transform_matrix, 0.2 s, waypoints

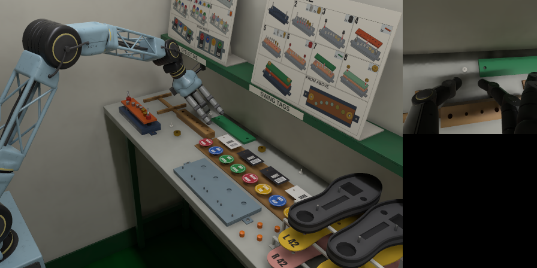R 914 172 50, 48 -15 -87, -19 -98 6, 35, tips 0 -30 176, 30 123 159, 0 28 178, -30 125 157. Base. Camera 68 -1015 783, 50 70 -51, 81 -58 -1
matrix: 0.856 -0.192 0.479 0.914 -0.138 -0.980 -0.145 0.172 0.498 0.058 -0.865 0.050; gripper: 0.035; thumb: 0.000 -0.030 0.176; index: 0.030 0.123 0.159; middle: 0.000 0.028 0.178; ring: -0.030 0.125 0.157
base: 0.000 0.000 0.000

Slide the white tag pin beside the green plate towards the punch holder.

matrix: 0.893 -0.170 0.416 0.944 -0.125 -0.983 -0.134 0.179 0.432 0.067 -0.899 0.044; index: 0.030 0.126 0.156; ring: -0.030 0.125 0.156
